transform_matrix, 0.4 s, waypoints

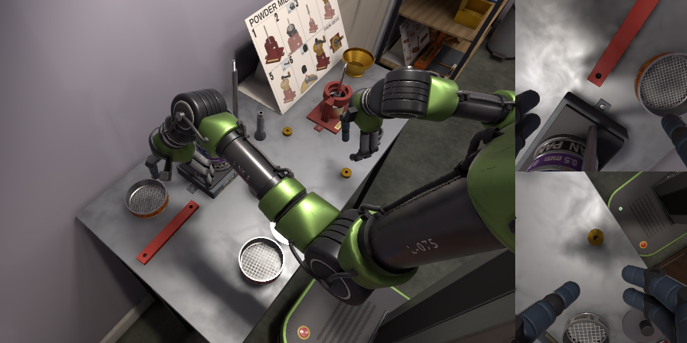R 303 -119 153, 0 0 -100, -87 50 0, 38, tips 0 -28 145, 12 27 147, -12 27 147. L 564 194 127, -1 0 -100, 86 51 -1, 111, tips 0 65 145, 12 -63 147, -12 -63 147. Base. Camera 170 432 785, 34 -45 -82, -78 -62 2
right matrix: -0.502 -0.865 0.003 0.303 -0.865 0.502 0.002 -0.119 -0.003 -0.002 -1.000 0.153; gripper: 0.038; thumb: 0.000 -0.028 0.145; index: 0.012 0.027 0.147; middle: -0.012 0.027 0.147
left matrix: -0.511 0.860 -0.014 0.564 0.860 0.511 -0.005 0.194 0.003 -0.014 -1.000 0.127; gripper: 0.111; thumb: 0.000 0.065 0.145; index: 0.012 -0.063 0.147; middle: -0.012 -0.063 0.147
base: 0.000 0.000 0.000

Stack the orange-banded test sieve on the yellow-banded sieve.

right matrix: -0.502 -0.865 0.003 0.302 -0.865 0.502 0.001 -0.119 -0.002 -0.002 -1.000 0.153; thumb: 0.000 -0.029 0.145; index: 0.012 0.027 0.146; middle: -0.012 0.027 0.146
left matrix: -0.519 0.855 -0.003 0.653 0.855 0.519 -0.001 0.258 0.001 -0.003 -1.000 0.062; index: 0.012 -0.064 0.147; middle: -0.012 -0.064 0.147
